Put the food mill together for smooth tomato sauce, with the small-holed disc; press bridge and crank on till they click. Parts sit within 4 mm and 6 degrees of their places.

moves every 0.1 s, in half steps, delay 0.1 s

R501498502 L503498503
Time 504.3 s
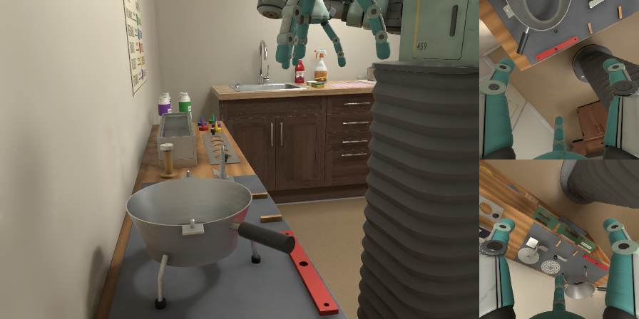C516 R543510494500600500522500402142t500418647i571541647m429541647e530467561 L530502391500600500478500598142t500582647i571459647m429459647e591450357

B503503506
B512510520
B524520538
B533528553
L492508478 B538534562
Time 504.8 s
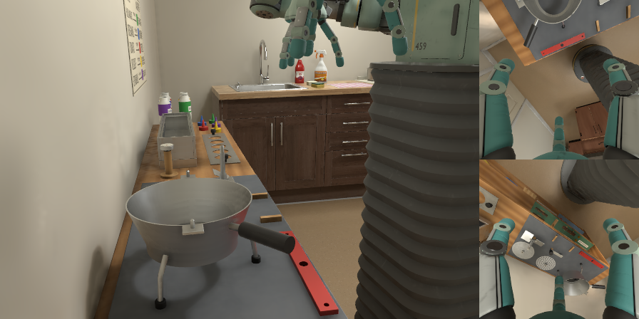C516 R538510483500600499529499404142t500418647i571541647m429541647e523467550 L533501379500600499471501596142t500582647i571459647m429459647e594450350

B539535564
B536532558
B527524546
R515492521 B516514527
hold
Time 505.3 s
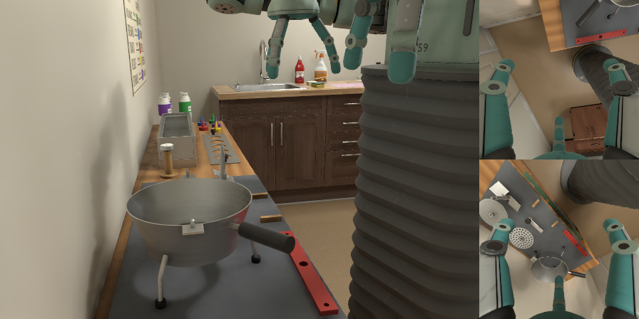C516 R526511440501600501546501411142t500418647i571541647m429541647e498467504 L540504337500600501454499589142t500582647i571459647m429459647e610450323

hold
hold
hold
hold
hold
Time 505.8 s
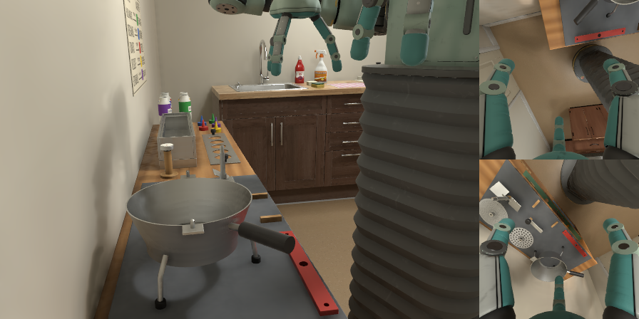C516 R527510442500600499547499412142t500418647i571541647m429541647e497467502 L542502339500600500452500588142t500582647i571459647m429459647e611450322

hold
hold
hold
hold
hold
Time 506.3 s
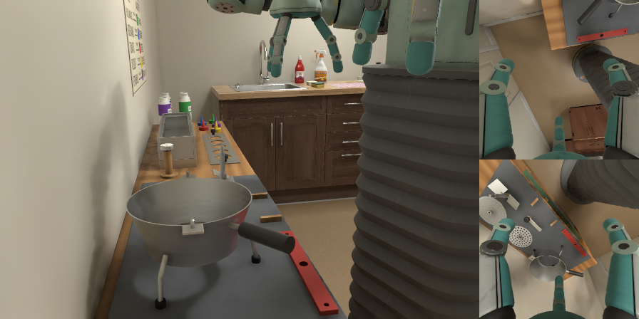C516 R527510440500600500547500412142t500418647i571541647m429541647e497467501 L543502337500600500452500588142t500582647i571459647m429459647e611450321

hold
hold
R501480502t500507500i494496500m506496500
R499458506500498500500t500512500i490494500m510494500
R489430512500496500500t500511500i490495500m510495500
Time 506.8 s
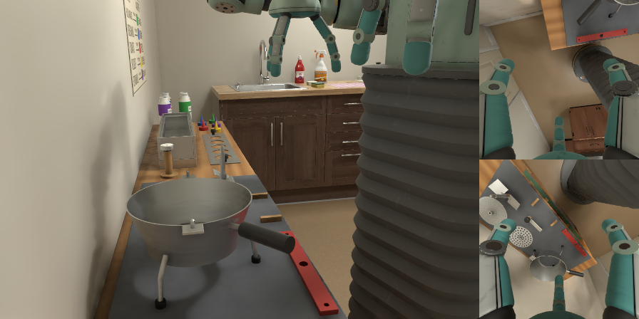C516 R527509440500600500548500412138t500423647i567538647m433538647e497467501 L542503337500600500452500588142t500582647i571459647m429459647e611450322

R474420522500494500500t500509499i491495499m509495499
R451434535500492500500t500506500i491495500m509495500
R428464551500490500500t500505500i491494500m509494500
R406508565500486500500t500505500i490494500m510494500
R389540573498484501500t500507500i490494500m510494500
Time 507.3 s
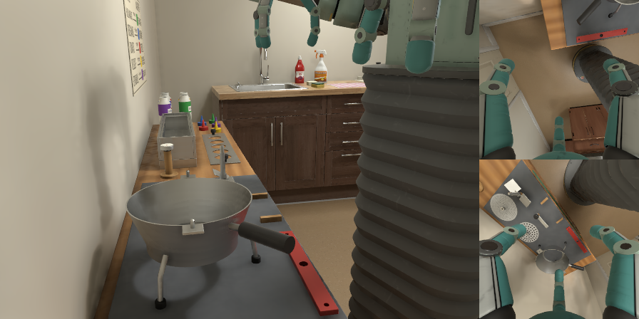C516 R518498445500600500552500415106t500436647i552530647m448530647e499458508 L543502337500600500452500588142t500582647i571459647m429459647e611450322

R383562578498484501500t500508500i490494500m510494500
R380572581500484503500t500508500i490494500m510494500
R380576581501484502500t500508500i490494500m510494500
R381578579501484502500t500508500i489494500m511494500
R383578575501486502500t500508500i489494500m511494500
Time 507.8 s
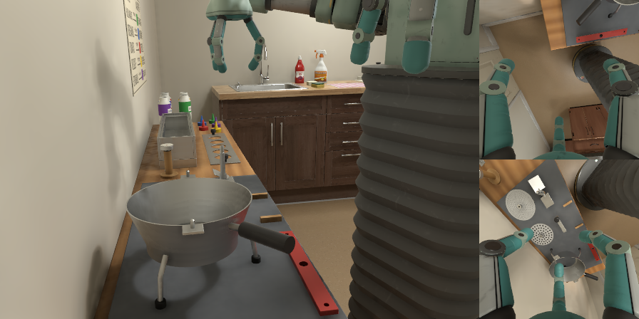C516 R494511461501600500561499421075t500448647i537521647m463521647e502464528 L542502337500600500452500588142t500582647i571459647m429459647e611450322

R388582574501486502500t500511500i489494500m511494500
R394588569500488503500t500512500i490494500m510494500
R404596566t500512500i495497500m505497500
R416604556500494503500t500512500i496498500m504498500
R428610548t500509500m501499500
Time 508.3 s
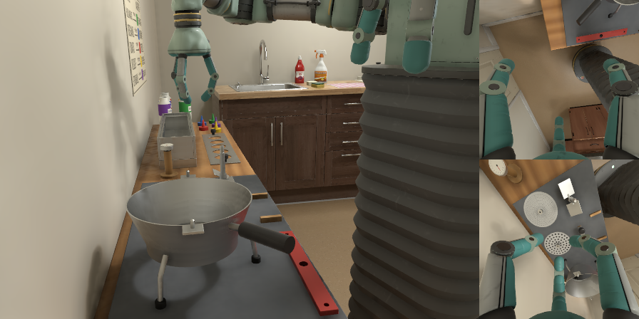C516 R471529475500600500568499426043t500465647i523513647m477513647e505473537 L542502337500600500452500588142t500582647i571459647m429459647e611450322

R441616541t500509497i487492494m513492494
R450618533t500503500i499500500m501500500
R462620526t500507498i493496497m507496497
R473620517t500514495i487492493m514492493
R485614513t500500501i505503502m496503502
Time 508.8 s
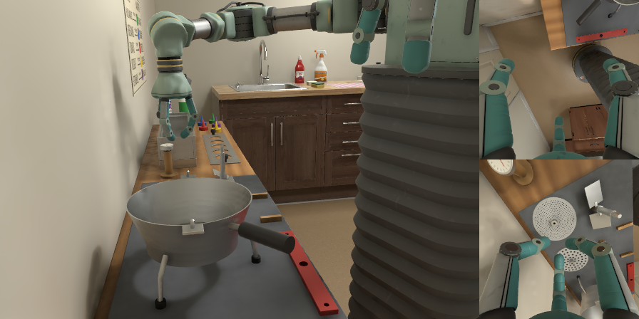C516 R460553483500600500569500427023t500477645i515509644m484509644e504484537 L542502337500600500452500588142t500582647i571459647m429459647e611450322

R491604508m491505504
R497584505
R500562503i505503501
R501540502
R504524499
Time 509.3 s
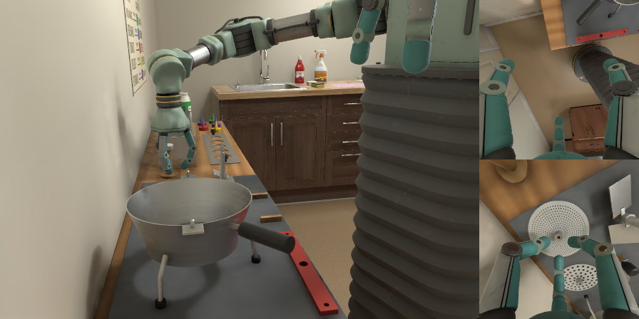C516 R457572484500600500569500427033t500475647i521512647m479512647e504494535 L542502337500600500452500588142t500582647i571459647m429459647e611450322

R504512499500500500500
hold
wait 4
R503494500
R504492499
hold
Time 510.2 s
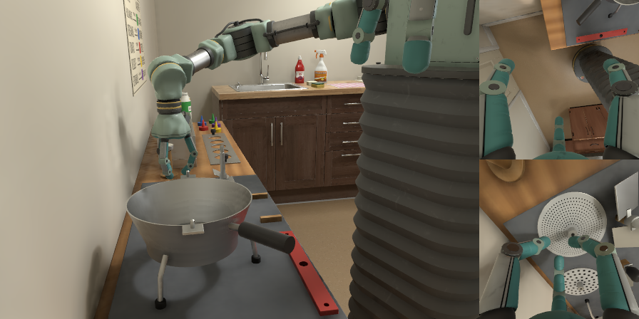C516 R458575484500600500569500427034t500475647i522513646m479512647e504496534 L542502337500600500452500588142t500582647i571459647m429459647e611450322

hold
hold
R519498505
R535502508
R544510510
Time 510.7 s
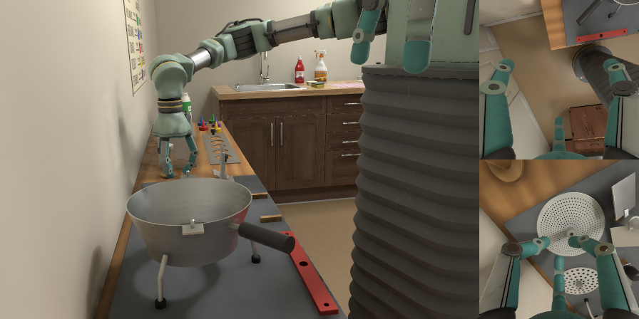C516 R459575484500600500569500427034t500475647i522513646m479512647e504496535 L542502337500600500452500588142t500582647i571459647m429459647e611450322

R542520510
R528532506
R515540503
R506536501
R503528500
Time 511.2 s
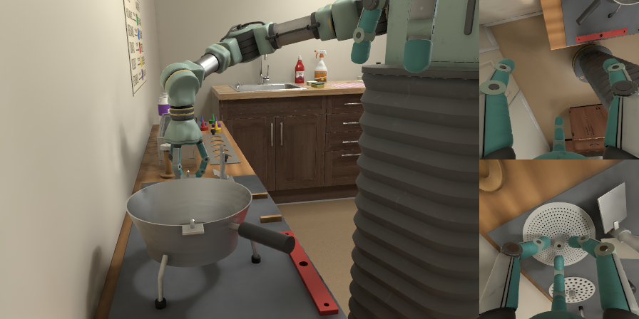C516 R465580485500600500569500427034t500475647i522513646m479512647e506498538 L542502337500600500452500588142t500582647i571459647m429459647e611450322

hold
hold
hold
hold
hold
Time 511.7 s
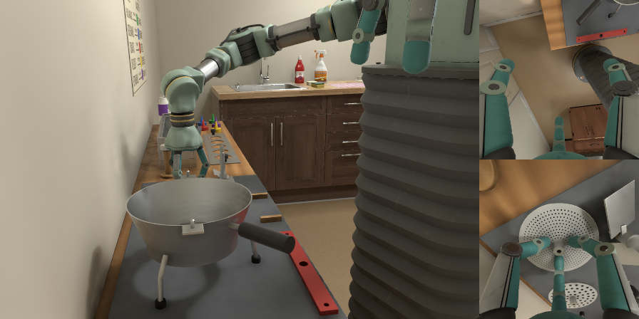C516 R465583485500600500569500427034t500475647i522513646m479512647e507500538 L542502337500600500452500588142t500582647i571459647m429459647e611450322

R503498500
hold
hold
R503498500
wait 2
Rt500505500i496498500m505497500
hold
Rt500505500i496498500m505497500
Rt500505500i496498500m505497500
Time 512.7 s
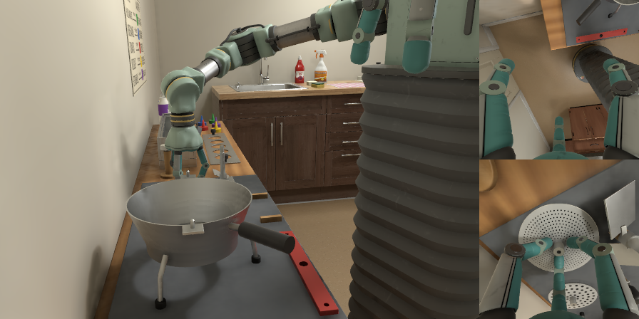C516 R465583486500600500569500427027t500479647i519511646m482510647e507500538 L542502337500600500452500588142t500582647i571459647m429459647e611450322

Rt500505500i496498500m505497500
Rt500505500i496497500m505497500
Rt500505500i496497500m506497499
Rt500501500i496497500m501500499
R503498500t500502499i499499499m503498498
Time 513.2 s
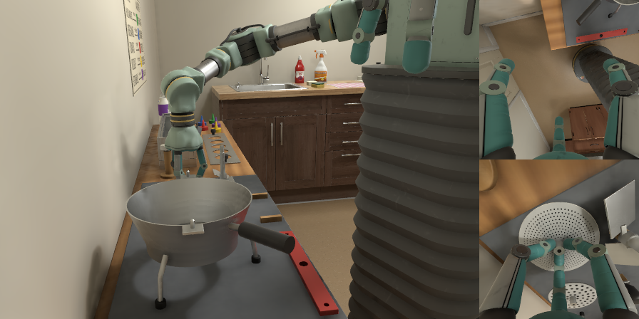C516 R465583485500600500569500427014t500485648i514508647m488508648e507500538 L542502337500600500452500588142t500582647i571459647m429459647e611450322

Rt500506497i494497497m508495496
Rt500510495i490494494m513492493
Rt500509496i491495495m512493494
R503486500m511493494
R503466500
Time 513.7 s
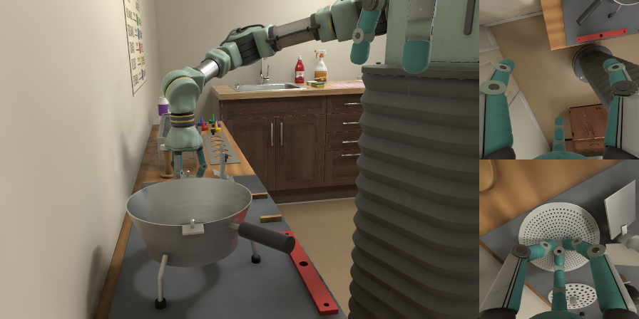C516 R465584485500600500569500427012t500486647i513507646m488507647e507500538 L542502337500600500452500588142t500582647i571459647m429459647e611450322

R502432499
R503394495500498500500e494446508
R506368479500494500500e489434499
R511356457500488500500t500510495i489494494m512491493
R516370422500478500500t500511495i487494493m514490492
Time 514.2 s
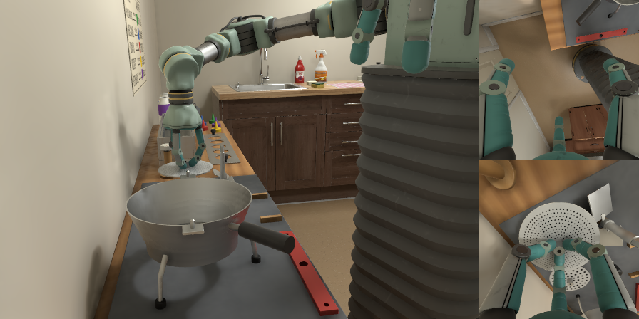C516 R465570485500600500569500428012t500486647i513507646m488507647e506493540 L542502337500600500452500588142t500582647i571459647m429459647e611450322

R521396387500470500500
R525426358502460499500t500511494m514490491
R528448342502450499500
R529460334500444500500
R531466333500440500500
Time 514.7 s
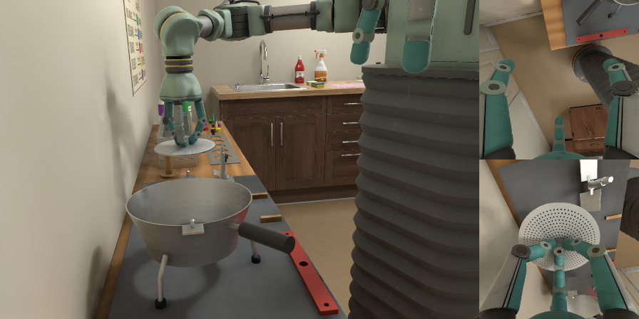C516 R469549459500600500585500448012t500486646i513508646m488507647e500484526 L542502337500600500452500588142t500582647i571459647m429459647e611450322

R532470334498442501500
R532468334498444501500
R532470334498452501500 L504496502
R529468334500460500500
R530470338500470500500
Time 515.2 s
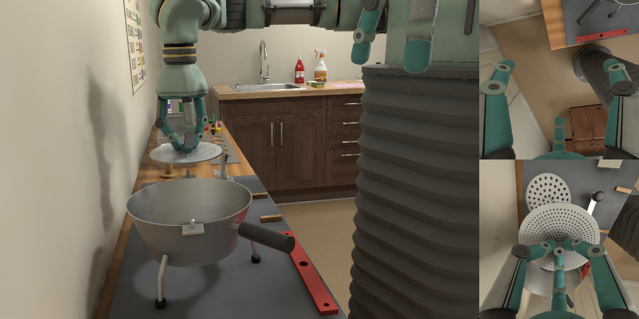C516 R474544428500600500598500482012t500486646i513508646m488507647e495480496 L542502337500600500452500588142t500582647i571459647m429459647e611450321

R530470344500478500500
R528478361498486501500
R523492386
R516510419
R510528456
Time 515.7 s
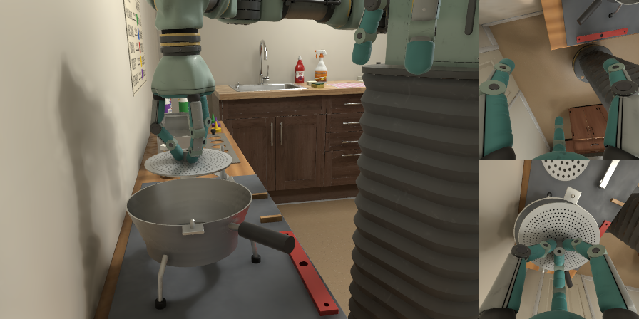C516 R480540395500600501600500497012t500486646i513508646m488507647e502477464 L543502337500600500452500588142t500582647i571459647m429459647e611450321

R505532481
R502528496
R501518502
hold
hold
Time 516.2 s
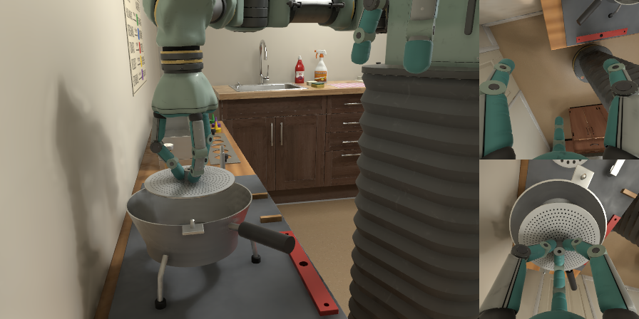C516 R480546391500600500600500497012t500486646i513508646m488507647e505481457 L542502337500600500452500588142t500582647i571459647m429459647e611450322

R504498505
hold
hold
R499516506
R499536506497500500500
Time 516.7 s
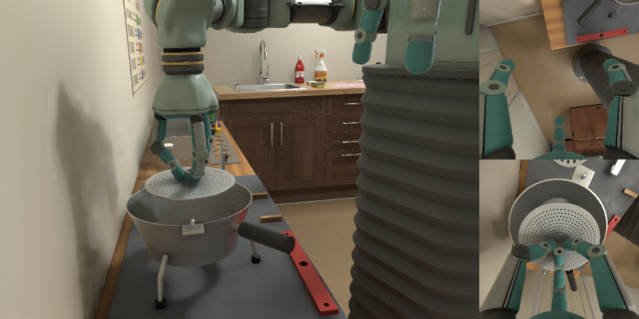C516 R480546390500600500600500497012t500486646i513508646m488507647e505481457 L543502337500600500452500588142t500582647i571459647m429459647e611450321

R499560506496500498500
R499576506495500497500
R499584506
R501584504
R503574503497500500500
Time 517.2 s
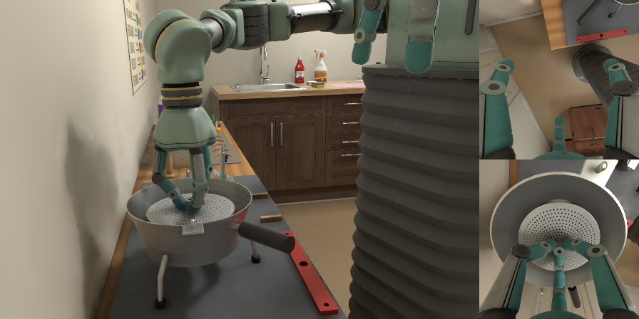C516 R479560391502600498600498497012t500486646i513508646m488507647e505489457 L542502337500600500452500588142t500582647i571459647m429459647e611450322

R503560503
R503540503
R503524503
R504512505
hold
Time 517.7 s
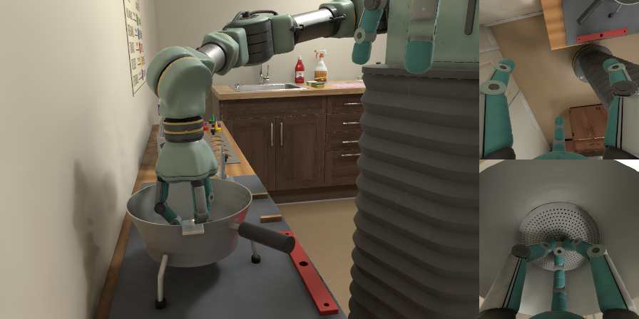C516 R479570391502600497600498497012t500486646i513508646m488507647e507497456 L542502337500600500452500588142t500582647i571459647m429459647e611450321

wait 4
R502496506
R502496509
hold
hold
hold
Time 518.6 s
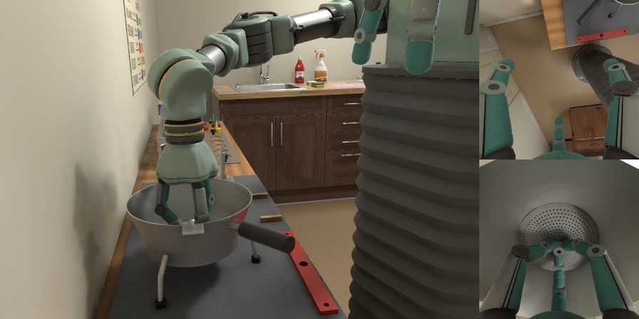C516 R480571391502600497600498498012t500486646i512507646m488507647e507497457 L542503337500600500452500588142t500582647i571459647m429459647e611450321

Rt500508497i490495495m512492493
R502492506t500503499i496498499m505497498
R502476506t500499500i501500500m499500500
R501454507t500498500i502501500m499501500
R501418514t500497499i503502499m498502499
R505392525500498500500t500497499i503502499m497502499
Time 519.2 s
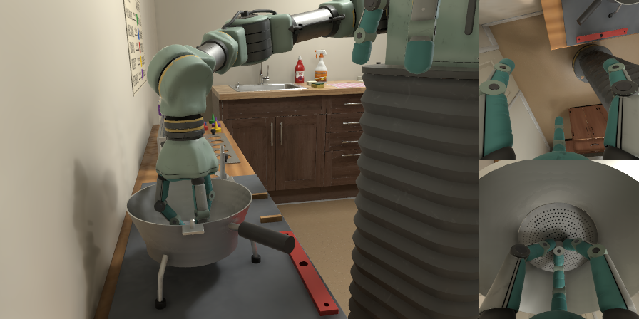C516 R480569391502600497600498497016t500484647i514508646m486507648e506496457 L542502337500600500452500588142t500582647i571459647m429459647e611450322

R508382551500492500500t500494500i505503501m493504500
R511392579500482500500t500495500
R513420616501470502500t500496500i504502501m496502500
R514450644503460500500t500498500i502501500
R515476661503448500500
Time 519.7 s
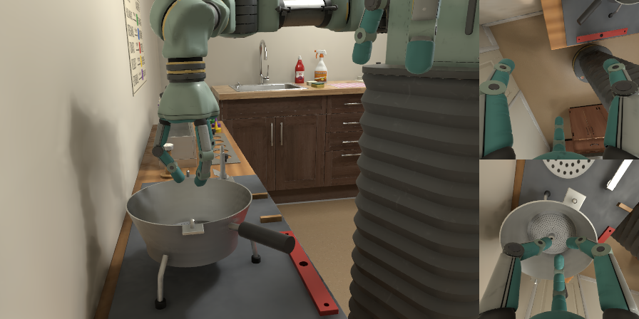C516 R480550399501600497600499503028t500478646i518511647m480511647e499482472 L543502337500600500452500588142t500582647i571459647m429459647e611450321

R518492667503436500500
R518500667503428500500
R519502665503424500500
R519502665503428500500
R519502665501432502500
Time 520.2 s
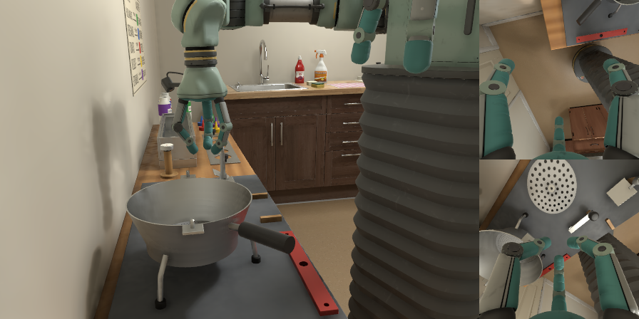C516 R483546434500600499588500547031t500477646i520512646m479511647e496477504 L542502337500600500452500588142t500582647i571459647m429459647e611450321

R519502665501444502500
R519502665500454500500
R519502658500468500500
R517504647502478499500
R515508622
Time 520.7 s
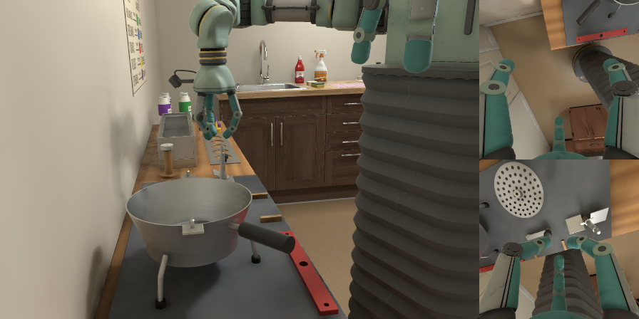C516 R487547468500600499564501577031t500477646i520512646m479511647e504475536 L542502337500600500452500588142t500582647i571459647m429459647e611450321

R513514595
R508524560
R505532532
R502530512
R503522503
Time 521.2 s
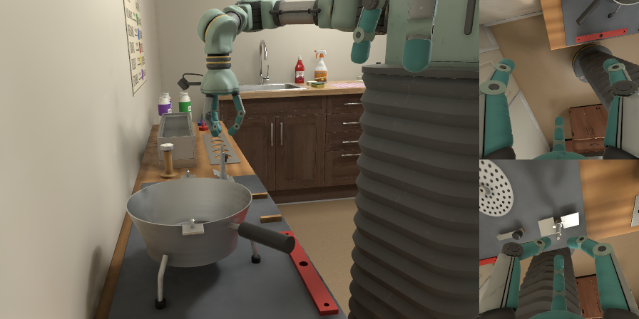C516 R489551487500600500560500580031t500477646i520512646m479511647e513478552 L542502337500600500452500588142t500582647i571459647m429459647e611450322

R503512500
hold
hold
hold
hold
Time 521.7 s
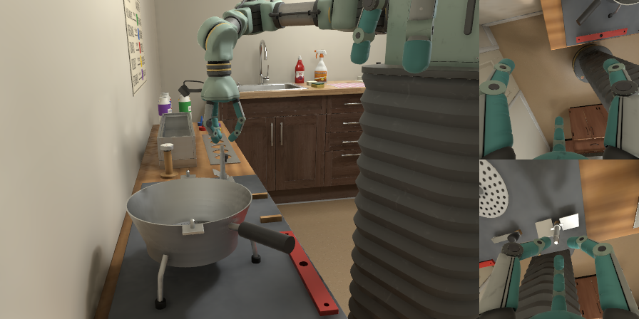C516 R489554487500600500560500580031t500477646i520512646m479511647e513479552 L542502337500600500452500588142t500582647i571459647m429459647e611450322

hold
hold
R500496497
R501496494
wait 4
R503510497
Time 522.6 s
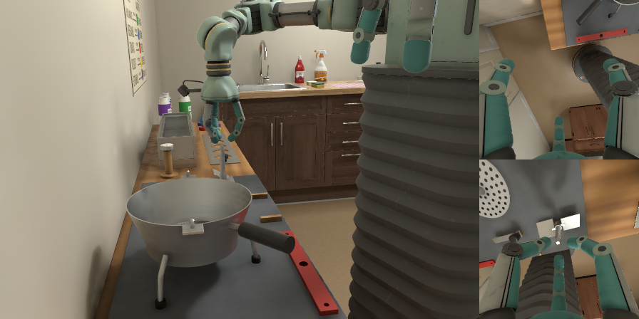C516 R488554486500600500560500580031t500477646i520512646m479511647e512479551 L542502337500600500452500588142t500582647i571459647m429459647e611450322

R503522495
R503536495500500503500
R503544497
R502544499
R503540500
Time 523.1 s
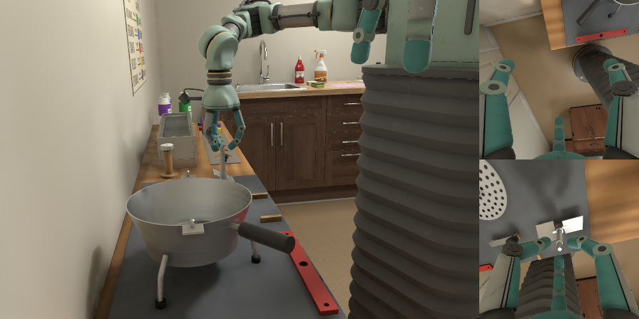C516 R489560485500600500560500580031t500477646i520512646m479511647e511481550 L542502337500600500452500588142t500582647i571459647m429459647e611450322

R503530500
R503520500
hold
hold
hold
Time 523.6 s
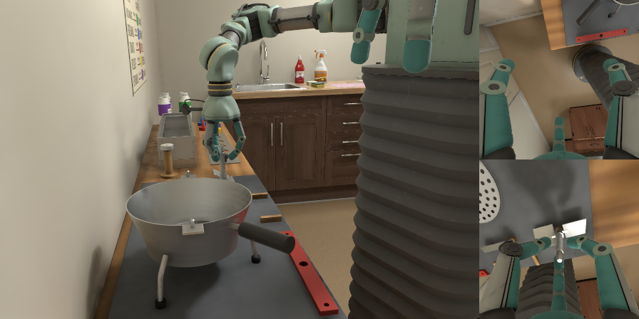C516 R488566485499600500560500580031t500477646i520512646m479511647e511484549 L542502337500600500452500588142t500582647i571459647m429459647e611450322

hold
Rt500504500i496498500m505498500
hold
Rt500504500i496498500m505497500
Rt500504500i496497500m505497500
Rt500504500i496497500m505497500
Rt500504500i496497500m505497500
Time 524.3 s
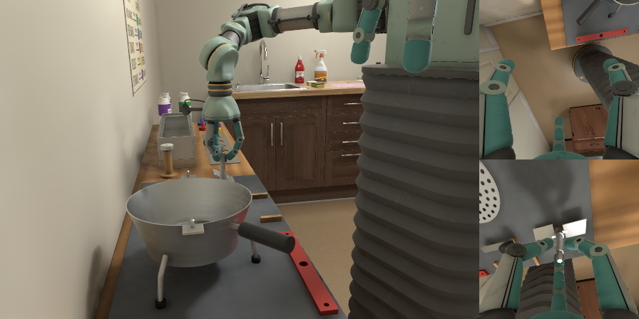C516 R488566485499600500560501580020t500482646i516509647m485509647e511484549 L542502337500600500452500588142t500582647i571459647m429459647e611450322

Rt500504500i496498500m505497499
Rt500504500i495498500m505497499
Rt500504500i499500499m501500499
Rt500501499i497498498m503499498
Rt500505497i492495495m509495495
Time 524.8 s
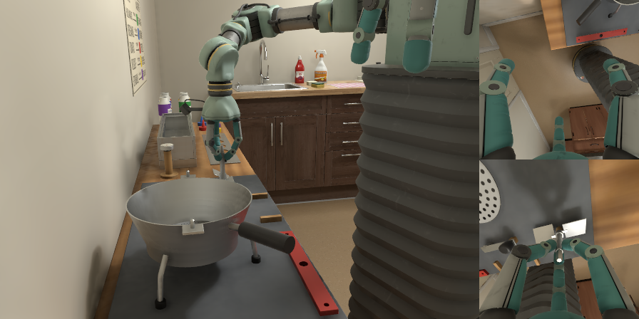C516 R488565485499600500560501580010t500487647i512507647m489506647e511484549 L542502337500600500452500588142t500582647i571459647m429459647e611450322

Rt500508495i486492492m514492492
R503486500t500510495i485492492m515492492
R503468500
R502436496m513493492
R502400490
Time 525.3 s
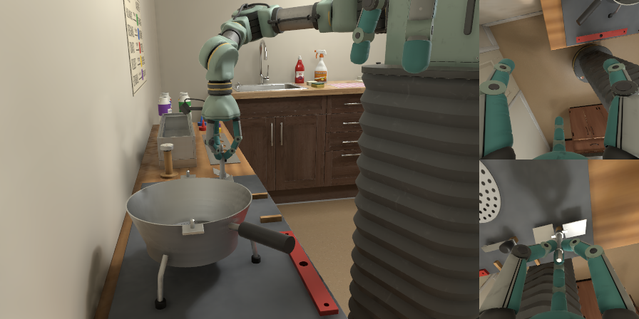C516 R488564486499600500560500580008t500488646i511506646m491505646e511484549 L542502337500600500452500588142t500582647i571459647m429459647e611450322

R500376469
R497368440
R495382406
R493408374e445446385
R490434353
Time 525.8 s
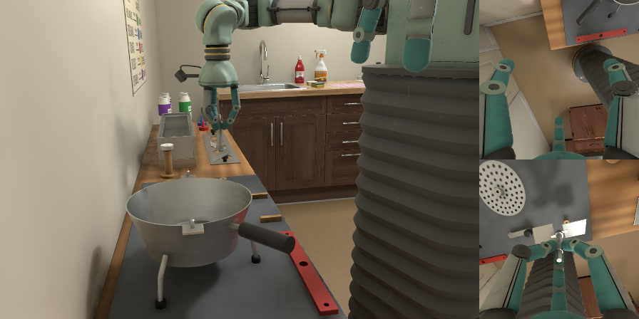C516 R488542478499600499560501580007t500488646i511506646m491505646e508475545 L542502338500600500452500588142t500582647i571459647m429459647e611450322

R490454340
R490464337
R490470337
R492472339
R490470337
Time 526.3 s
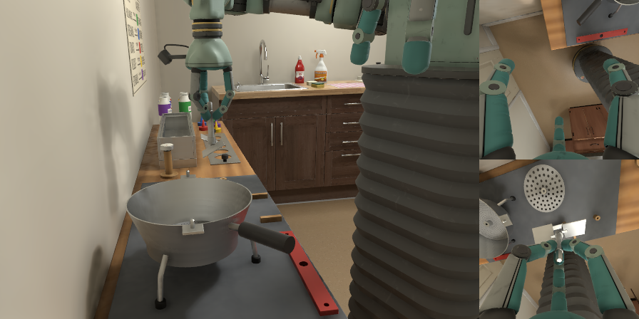C516 R485533446500600500560500580007t500488646i511506646m491505646e498467516 L542502337500600500452500588142t500582647i571459647m429459647e611450322

R489470338
R489470338
R489472341
R491472347
R492482367
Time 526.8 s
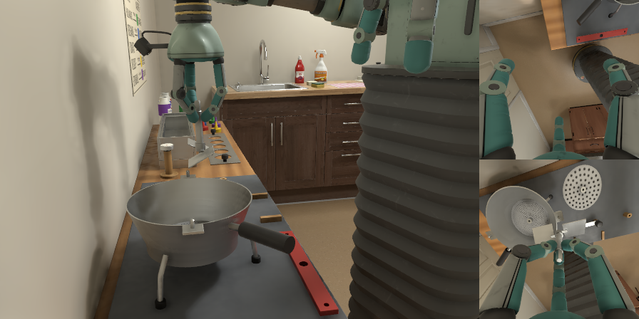C516 R482527413500600500560500580007t500488646i511506646m491505646e499465482 L542502337500600500452500588142t500582647i571459647m429459647e611450322

R493496394
R496514429
R498528460
R497532484
R499528498
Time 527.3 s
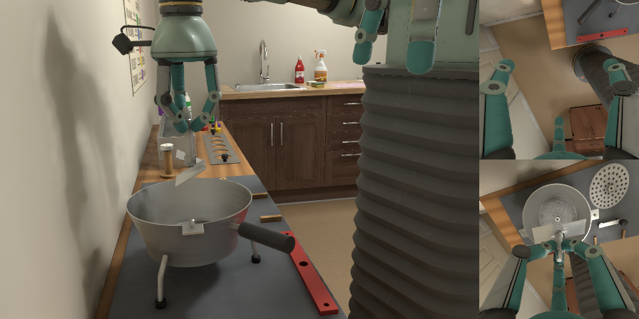C516 R481528391500600500560500580007t500488646i511506646m491505646e506466458 L543502337500600500452500588142t500582647i571459647m429459647e611450322

R500516503
hold
hold
hold
R504498505
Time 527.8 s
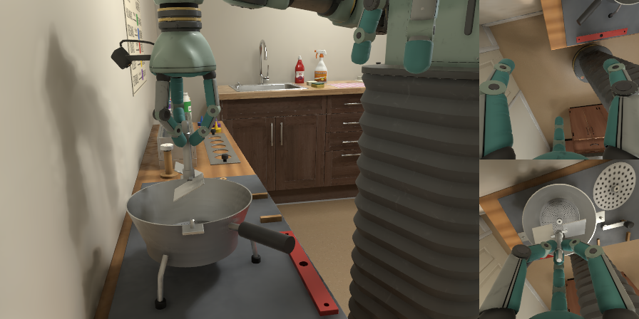C516 R480532390499600500560500580007t500488646i511506646m491505646e506469457 L542502337500600500452500588142t500582647i571459647m429459647e611450322

hold
hold
R501514504500498500500
R502532506
R502556506501496502500
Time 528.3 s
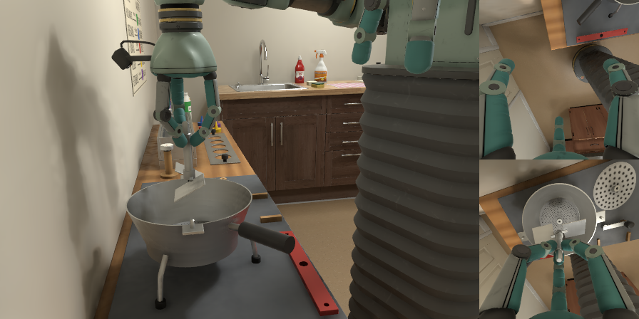C516 R480532390499600500560500580007t500488646i511506646m491505646e506469457 L542502337500600500452500588142t500582647i571459647m429459647e611450322

R502568506
R502572506
R501564504
R501548504
R501530504
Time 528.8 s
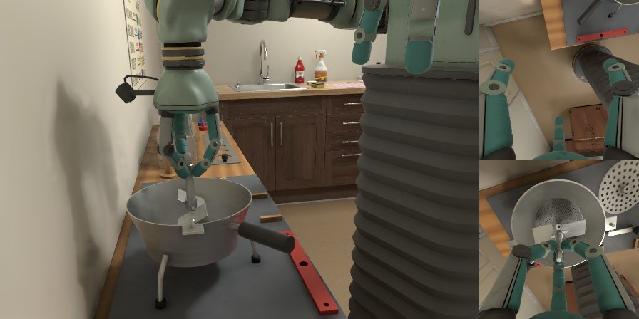C516 R480546390499600501558500581007t500488646i511506646m491505646e506477456 L542502337500600500452500588142t500582647i571459647m429459647e611450322

R503514503
hold
hold
hold
hold
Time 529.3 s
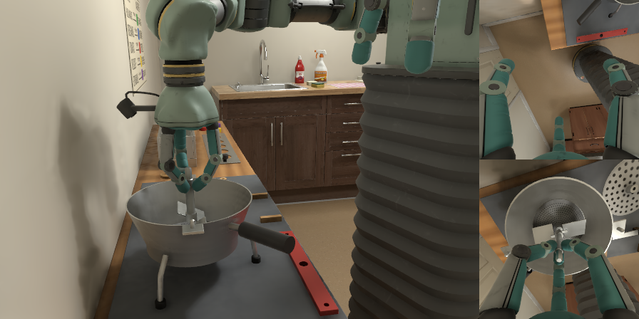C516 R480550390499600501558500581007t500488646i511506646m491505646e506480456 L542502337500600500452500588142t500582647i571459647m429459647e611450322

hold
R504496507
R503496510
hold
hold
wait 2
